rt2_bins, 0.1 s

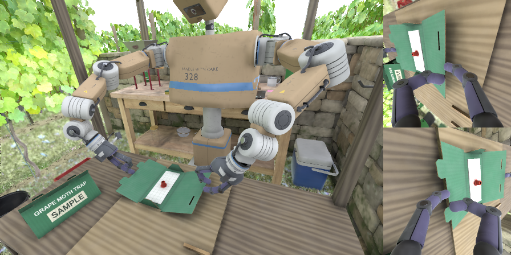R 460 -181 48, -22 57 -79, 18 82 54, 0, tips 0 -2 147, 0 11 108. L 458 117 56, -7 -57 -82, -4 82 -57, 0, tips 0 1 146, 0 -11 108. Base. Camera 849 259 469, -82 -37 -43, -39 92 -6

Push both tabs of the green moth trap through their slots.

0 128 131 134 128 128 128 255 128 128 128 128 128 128 128 125 135 128 128 128 255 128 128 128 128 128 128 128 128 128
